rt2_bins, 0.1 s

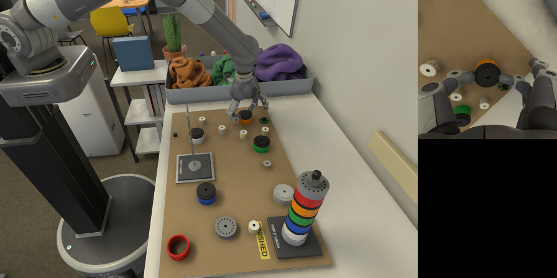R 717 14 47, 9 9 -99, 83 54 12, 47, tips 0 -37 158, 30 96 176, 0 34 161, -30 95 176. Base. Camera 520 -766 626, 4 75 -67, 99 -10 -5

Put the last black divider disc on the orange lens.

0 128 128 128 128 128 128 166 128 128 128 128 128 128 128 129 129 128 128 128 128 128 128
